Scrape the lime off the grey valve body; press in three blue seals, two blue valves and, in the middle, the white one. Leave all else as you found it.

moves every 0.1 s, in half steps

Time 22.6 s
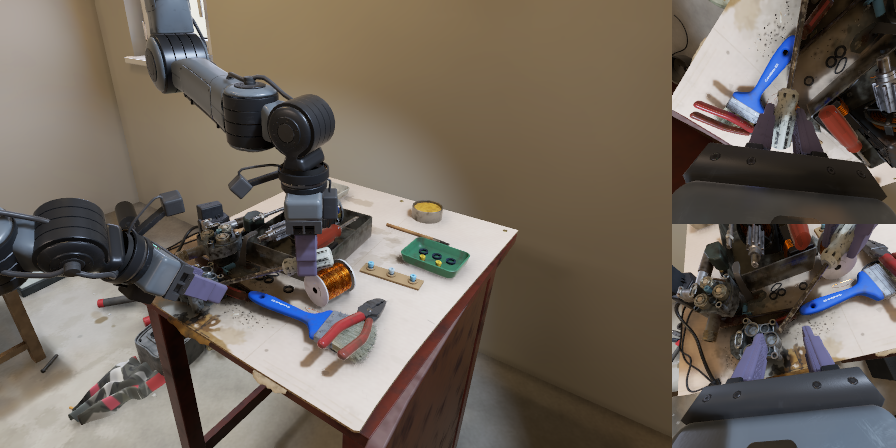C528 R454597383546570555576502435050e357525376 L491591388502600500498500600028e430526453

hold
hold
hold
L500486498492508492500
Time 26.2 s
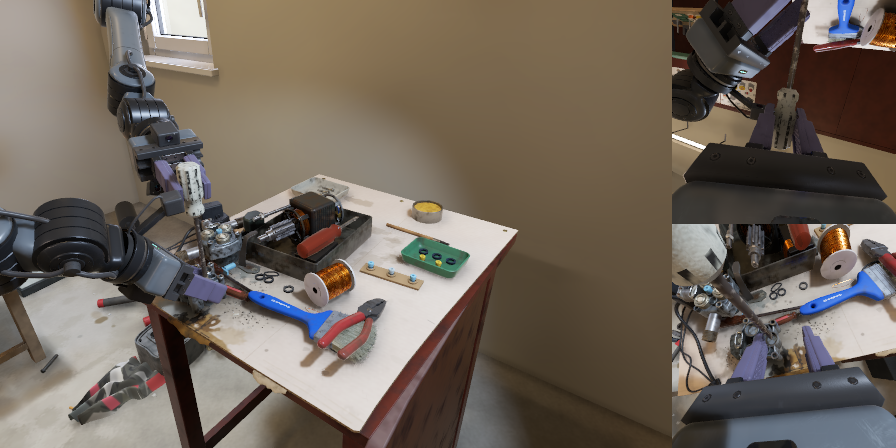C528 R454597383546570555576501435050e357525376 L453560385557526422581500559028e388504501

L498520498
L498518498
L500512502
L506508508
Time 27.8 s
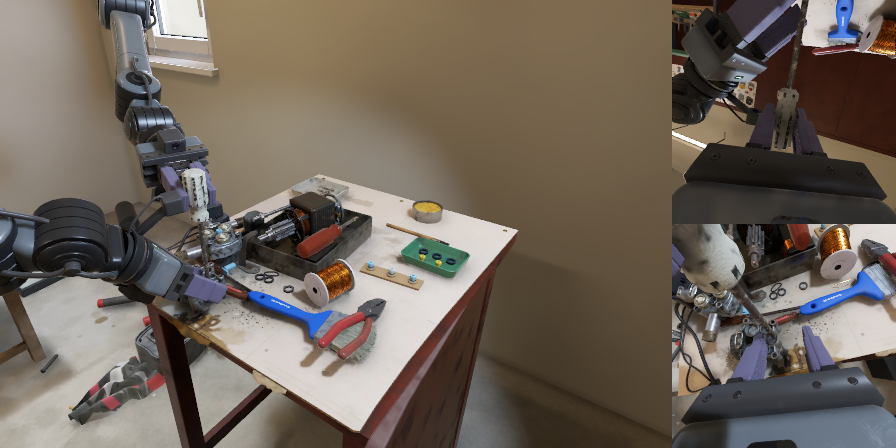C528 R454597383546570555576502435050e357525376 L454563385556525421581501558028e389505501

L480508487
L480508489
L490508496
L508508510
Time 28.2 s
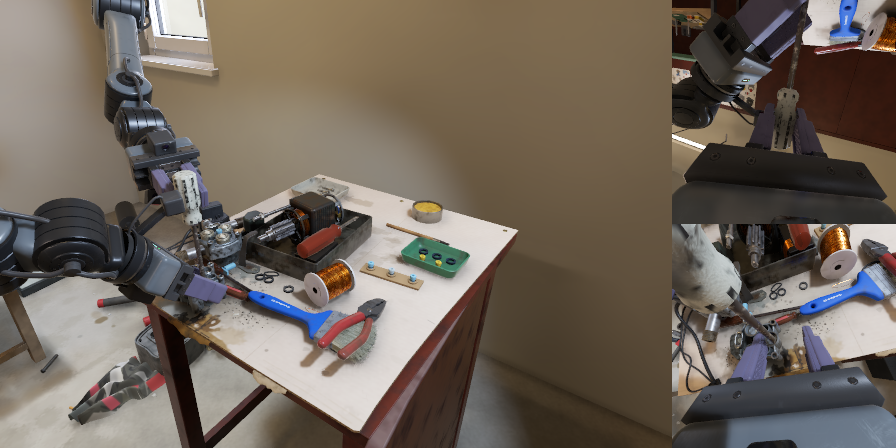C528 R454597383546570555576502435050e357525376 L452563384557525422581499559028e388506499

L521508519
L518508518
L506508508
L490508496
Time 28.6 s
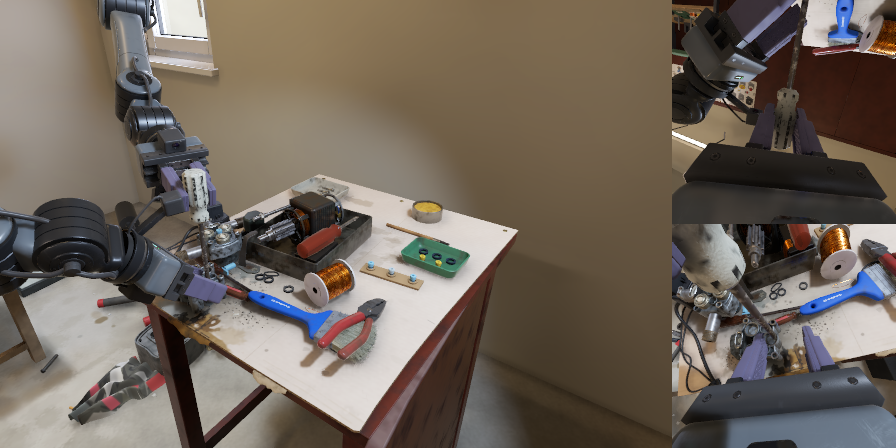C528 R454597383546570555576502435050e357525376 L454563385556525421581501558028e390505501

L478508489
L480508489
L492508496
L508508510
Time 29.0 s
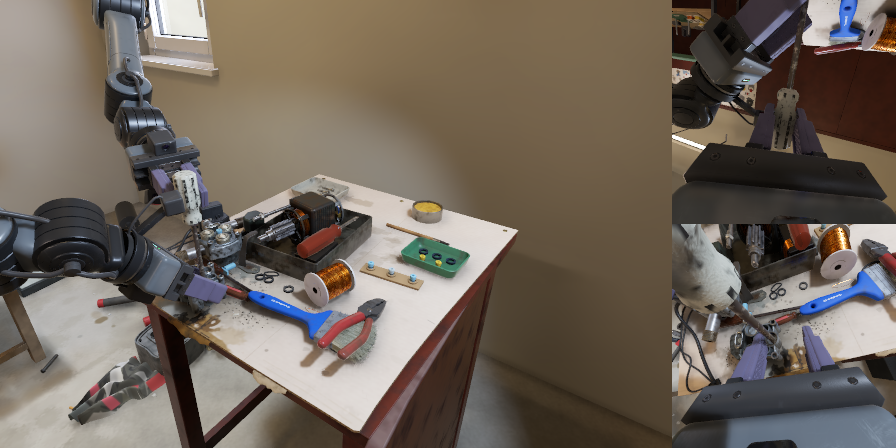C528 R454597383546570555576502435050e357525376 L452563384557525422581499559028e388506499

L521508519
L518508518
L506508508
L496502500
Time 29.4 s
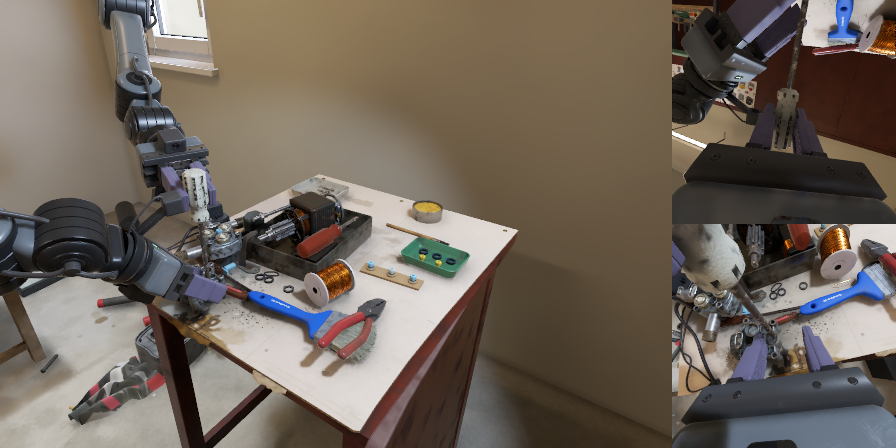C528 R454597383546570555576501435051e357525376 L454563385556525421581502558028e390505501

L492494496
L492480496
L498470502
L504482518
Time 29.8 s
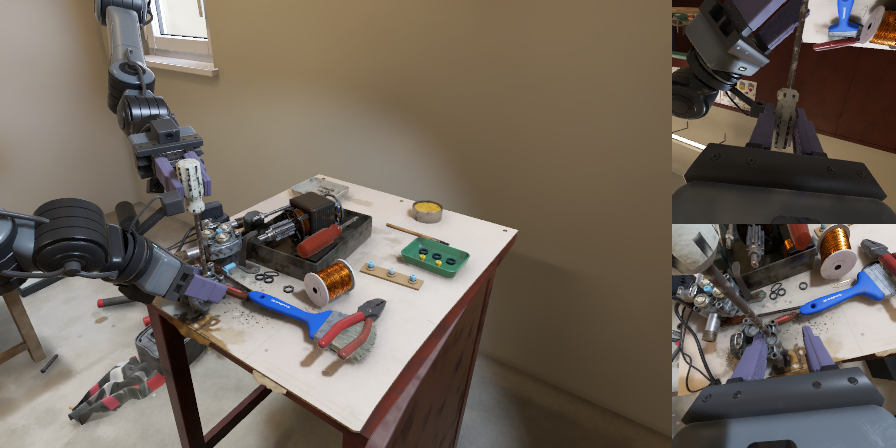C528 R454597383546570555576501435050e357525376 L453558386557526422581500559028e388504502

L509496532
L499502534
L485504526
L482502518
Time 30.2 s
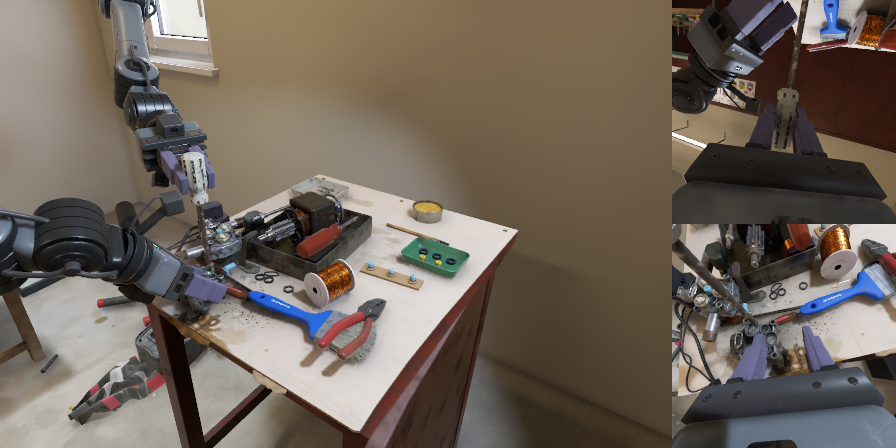C528 R454597383546570555576501435050e357525376 L452559392557526422581500559028e388501506

L486502512
hold
hold
hold
L500502498
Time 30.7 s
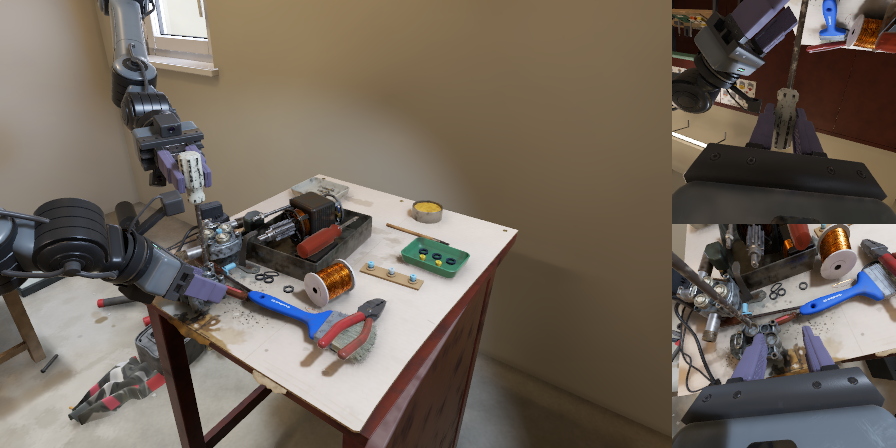C528 R454597383546570555576501435050e357525376 L451559393557526422581500559028e387499507

L502506494
L500514494
L498520496
L498518500
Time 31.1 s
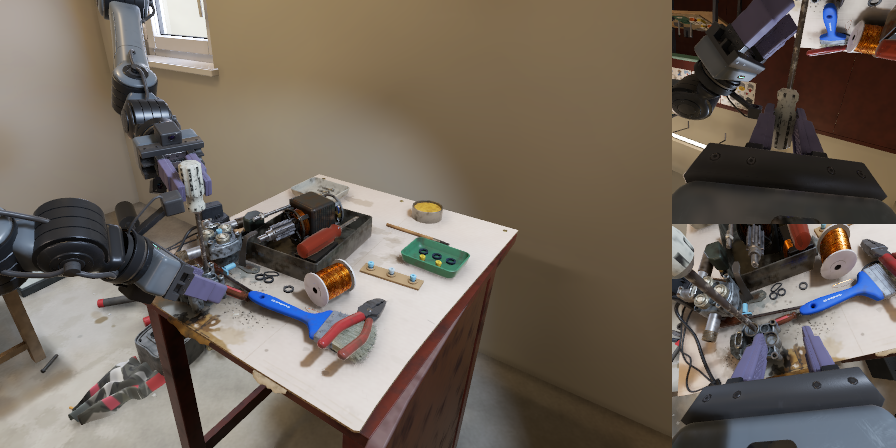C528 R454597383546570555576501435050e357525376 L451562392557526422581500559028e388501506

L500512502
L508508508
L514508512
L514508512
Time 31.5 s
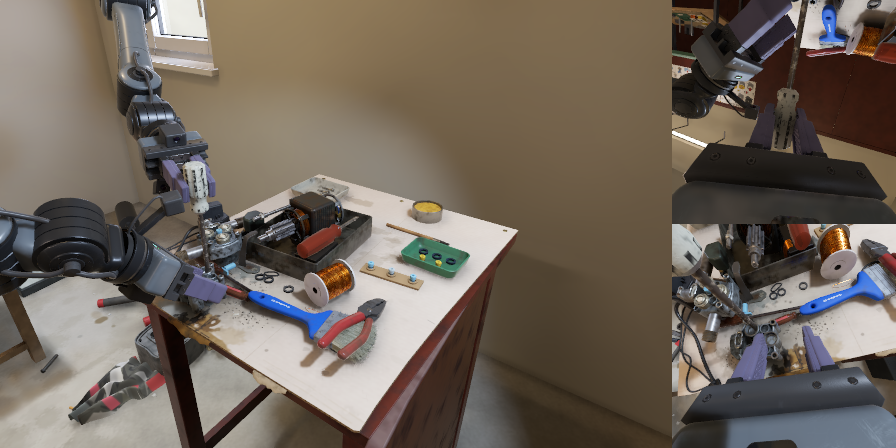C528 R454597383546570555576501435050e357525376 L452563393556525421581502558028e389501506

L506508506
L492508496
L478508487
L480508487502500500500
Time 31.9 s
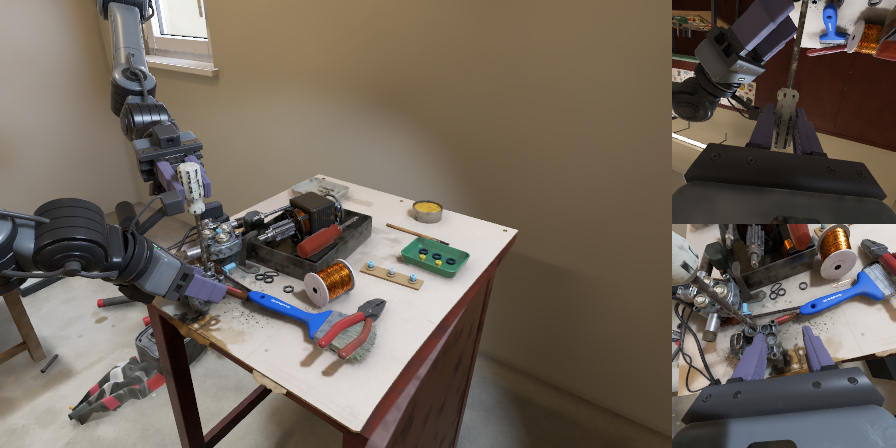C528 R454597383546570555576502435050e357525376 L450563391558525422581498559028e388501505

L490508496
L508508508
L520508517
L518508518
